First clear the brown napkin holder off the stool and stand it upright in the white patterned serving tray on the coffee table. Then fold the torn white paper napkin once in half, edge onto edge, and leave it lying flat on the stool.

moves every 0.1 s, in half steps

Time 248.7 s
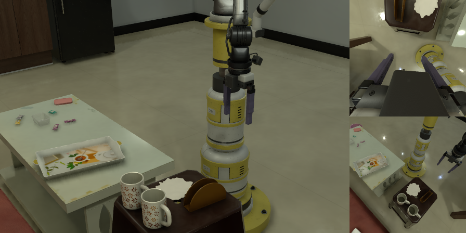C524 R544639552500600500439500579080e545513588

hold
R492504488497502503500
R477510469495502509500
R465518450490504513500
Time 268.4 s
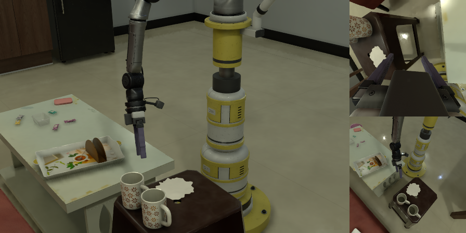C524 R470680568510592462474539588080e478552606

R548506450485466496500
R547510453487468495500
R545514454486468493500
R543526454489472494500
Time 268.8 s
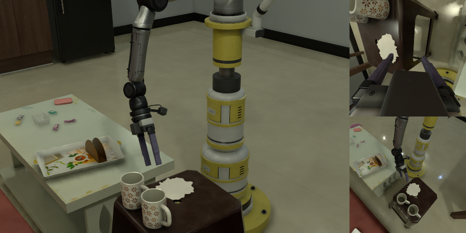C524 R480683558524587457455549575080e482558602

R540534453491480495500
R531536462495490498500
R523532472
R511520484
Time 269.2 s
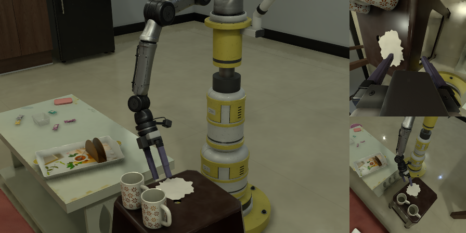C524 R487690550528586457451552570080e487568598

hold
hold
hold
hold
R498504501
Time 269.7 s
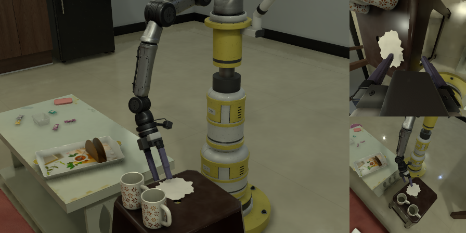C524 R487690550528586456451552570080e487569598

R497506499
R499508498
R500508500
R500510500
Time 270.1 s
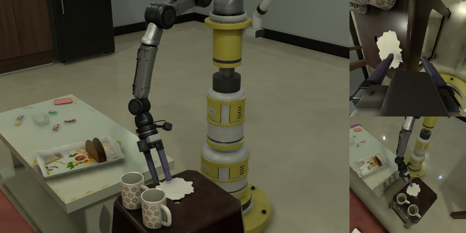C524 R486692550528586456451552570080e488571598

R497508499
R497508499
R500508500
R500508500
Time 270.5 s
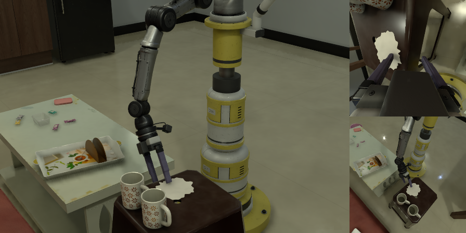C524 R486694550528586456451552570080e488573599

R500508500
R500508500
R500508500
R500500500500500500500
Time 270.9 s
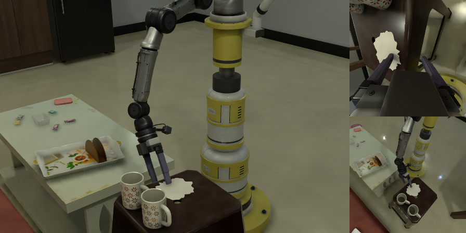C524 R486695549528585456451553570080e488575599

R501500502
hold
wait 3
R501502502
R499504503497500499500
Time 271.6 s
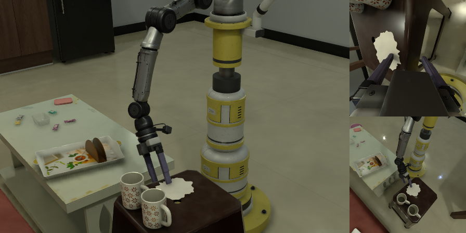C524 R486695550528585456451552570080e488574599

R495508509488500492500
R491512515477500484500
R488514518471500480500
R489514520470500478500
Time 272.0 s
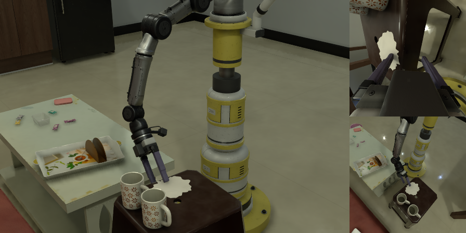C524 R484696552537574444457567561080e483583607

R489512520470500478500
R488512518471500480500e507592569
R492510512475500483500e519588562
R498506510481500487500e524574548
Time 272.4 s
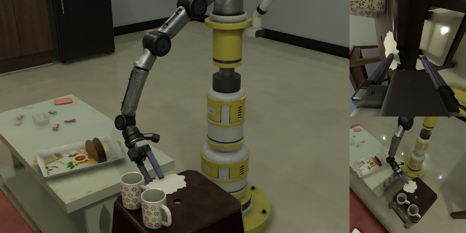C524 R482698555547555431469584545080e483601620

R497502503489500494500
R498500501
hold
hold
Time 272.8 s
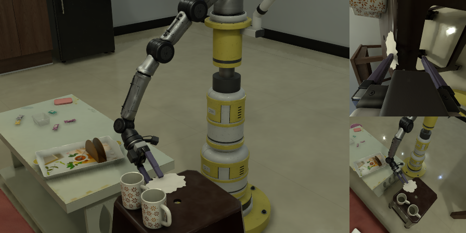C524 R482698556548550428471587541080e485606624

hold
hold
R505488491500500500482
R512478484500500500464e499470483
R514476483
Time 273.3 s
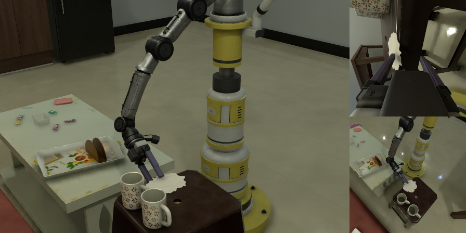C524 R483697554548550428471587541072e485603622

R511480486499500498462
R505482491
R503484497502500499476
R502488499
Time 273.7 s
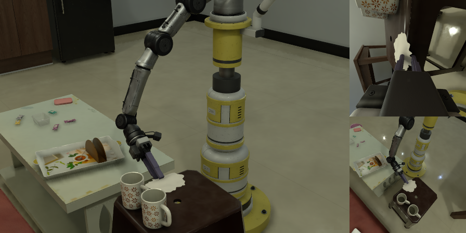C524 R485692552548550428472587541013e484597619

R501492502500500500500
R500494500
hold
hold
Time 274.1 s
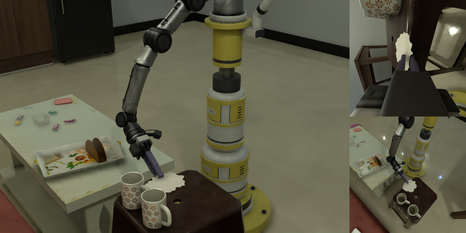C524 R485690552548550428472587541012e483596619

R498500501500500500488
hold
R500500500
hold
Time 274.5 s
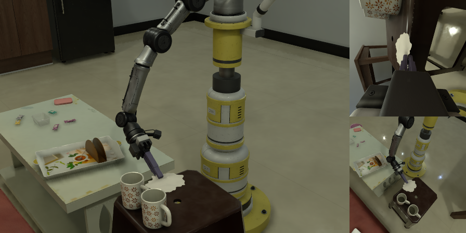C524 R485691552548550428472587541002e483596619

R498496501503500501500
R493480510510500507500
R486462517517500514500
R481454526523498516500
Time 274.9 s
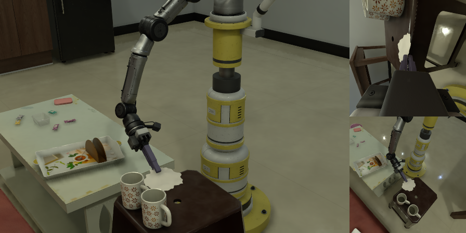C524 R482685555544559432466581548002e481585616

R481452531527498516500
R477454537527500516500
R474462540525498517500
R472478541523498516500
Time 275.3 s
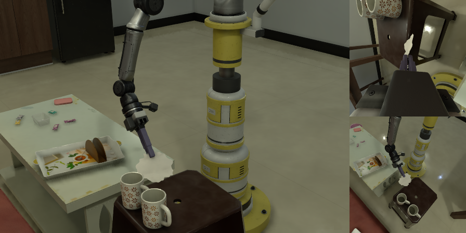C524 R478677562537574444457567561002e478563614

R475494533519500513500
R493516508515500509500
R513532481509500505500
R529526461503500503500
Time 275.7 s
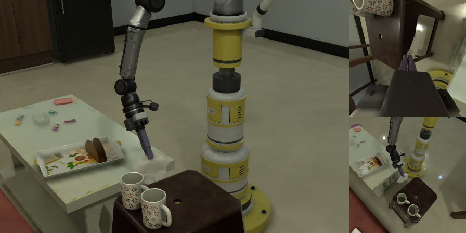C524 R477680563531582453453557568002e479560612

R533508452
R535500447
R535498447
R536496449
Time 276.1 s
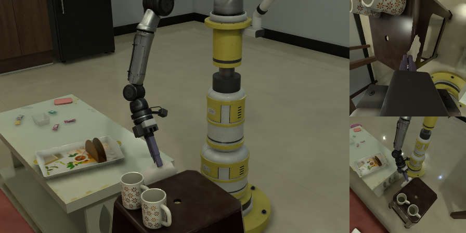C524 R484680553531583453453556568002e486562604

R535494447497500499500
R535494447494500496500
R536494449492500493500
R536494449490500493500
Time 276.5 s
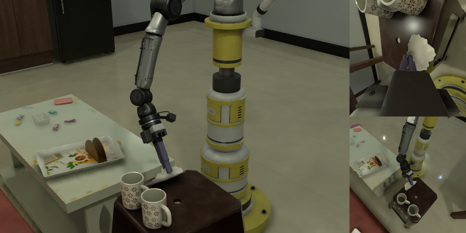C524 R493679540534579449455561565002e492564598

R535494451491500495500
R531494456491500495500
R526494464494500496500
R516496477497500497500
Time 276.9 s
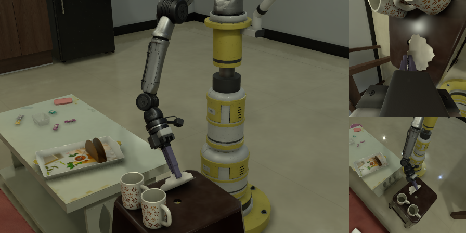C524 R499677531536576445456565562002e497566595

hold
R500500500
hold
R498500501497500499500
R498502501488500492500
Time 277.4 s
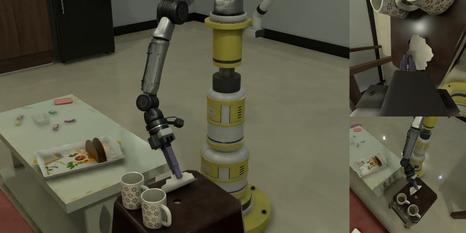C524 R499677531537574444457568560002e497567595

R497506503477500482500
R498510505470500478500
R496508506469502479500
R495506509472502482500
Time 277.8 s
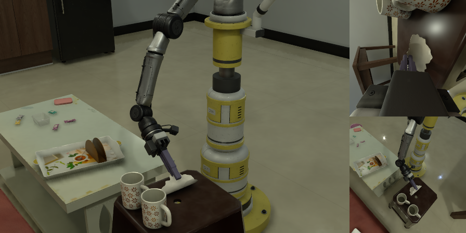C524 R499679532547554430469584544002e493580602

R494506511478500486500
R492506512488500492500
R490506513
R489508514499500498500
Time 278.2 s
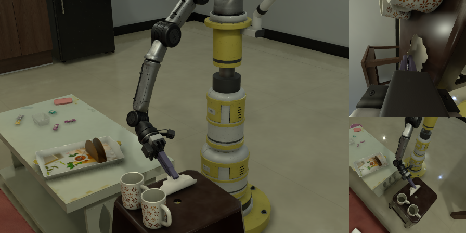C524 R497680535549546426474589538002e491588607

R491510515
R494512511
R494514507501500502500
R498516505508500507500
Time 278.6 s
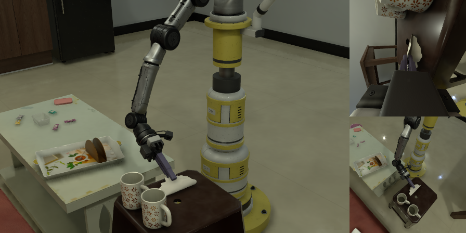C524 R496683537549547427473588538002e490591609

R499516503516500511500
R500508500512500508500
R500502500
R500500500501500502500
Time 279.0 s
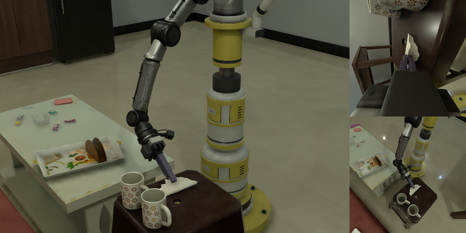C524 R495685537547554430469584544002e491587607

R500500500
hold
R500500500503500501510
R498502501513502510507
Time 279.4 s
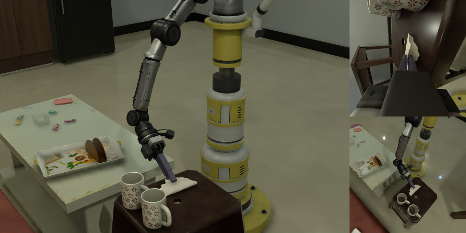C524 R495685537546555430468583545003e491587607

R497502503523504518500
R497502503528504523500
R499502503528502524505
R499502503528502524500
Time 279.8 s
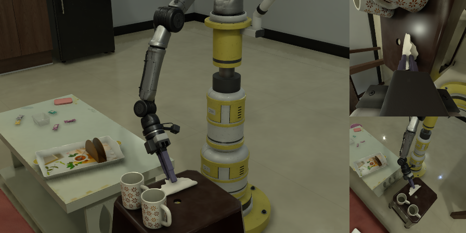C524 R495685538532576444456565562012e494574600

R499502503528502524508
R497502503528502523500
R497502503528502524500
R500504504528502524500
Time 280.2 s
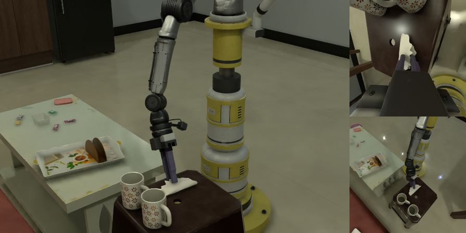C524 R495686539516591461447541574016e501565592

R501506502528502523504
R499504503522502519500
R499502503515500515500
R499504503515500513500
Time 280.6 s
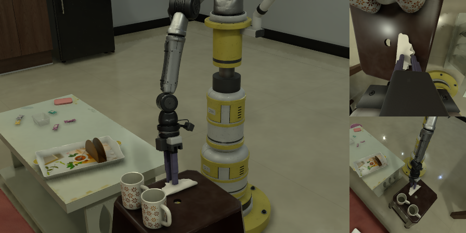C524 R494687539503597475443522579020e507561585

R499504503515502513508
R499502503515502513500
R497502503515500513500
R496504506517500514500
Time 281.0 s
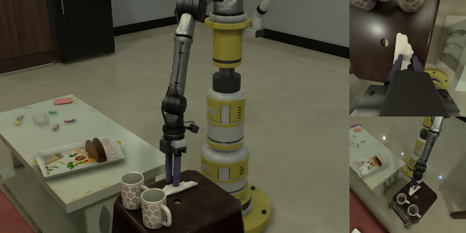C524 R494687540493599486442508581028e511562582

R496502506519500518506
R495500504523500522500
R495498504527500525500
R496494502527500525500
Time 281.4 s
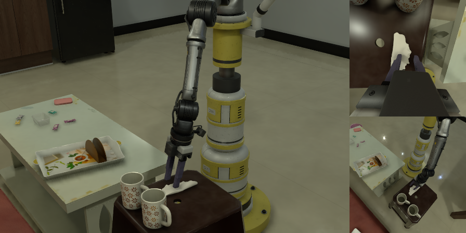C524 R493687541477597504443483580034e519566579

R499492498527500525500
R501492497528500524500
R504496498522498521484
R505500496
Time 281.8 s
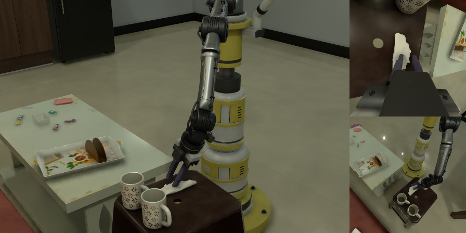C524 R494686540462590519447461575019e529578579

R507504490501500502482
R508508488
R506510489490500493500
R503512492477500484500
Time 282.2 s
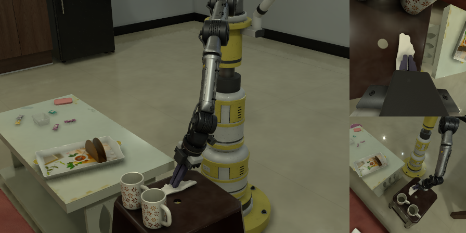C524 R495688537465592515446467577003e529581580

R503508497471500480500
R503506501470500478500
R501506502470500478500
R501506502470500478500
